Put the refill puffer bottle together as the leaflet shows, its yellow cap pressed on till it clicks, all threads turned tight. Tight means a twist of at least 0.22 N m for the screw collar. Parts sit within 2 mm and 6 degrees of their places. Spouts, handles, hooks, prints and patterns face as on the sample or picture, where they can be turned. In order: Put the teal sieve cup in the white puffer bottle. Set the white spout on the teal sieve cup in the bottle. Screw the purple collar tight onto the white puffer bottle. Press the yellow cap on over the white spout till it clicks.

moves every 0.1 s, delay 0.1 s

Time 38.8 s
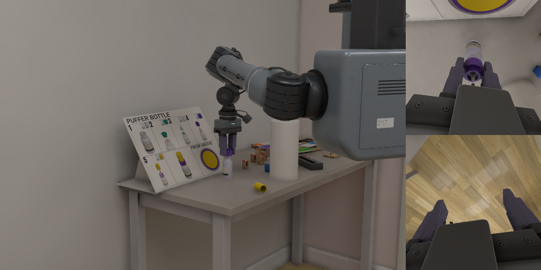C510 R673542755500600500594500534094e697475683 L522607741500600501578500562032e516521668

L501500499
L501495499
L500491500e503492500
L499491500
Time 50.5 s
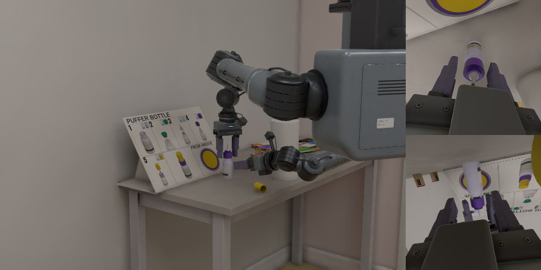C510 R531614732435524573425501433059e651586703 L522609741500600500582500557051e516524669

R479509520 L500500500500456500500
R482507519 L500500500500468500500e499511501
R484506518 L501500500500481500500
R486505516
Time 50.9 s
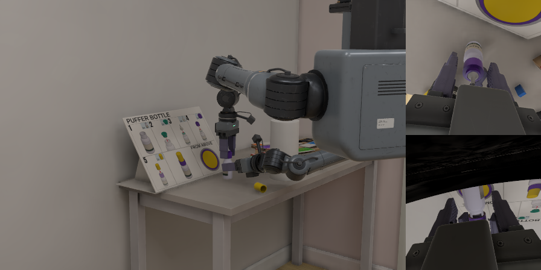C510 R522617741436523573425500434059e644586700 L522609740500600500543500590051e515528669

R491504509
R497501503
hold
hold
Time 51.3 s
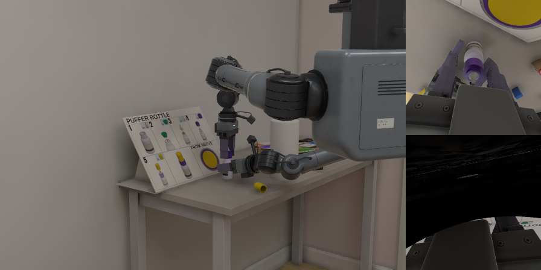C510 R520618743435524573425500433059e642586699 L522609740500600500542500591051e515528669

R500500500500500500473 L499500500500500500479
hold
hold
hold
hold
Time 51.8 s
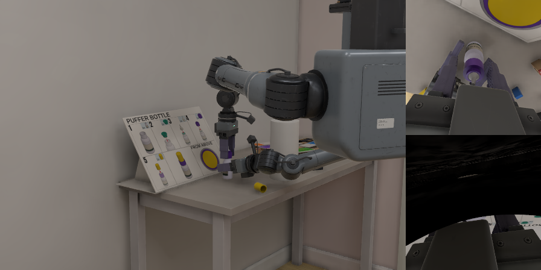C510 R520618743435524573425500433056e642586699 L522609740500600500542500591039e515528669

hold
L500500500500500500497
R500500501500500500495
R500500501500500500495
L500500500500509500500
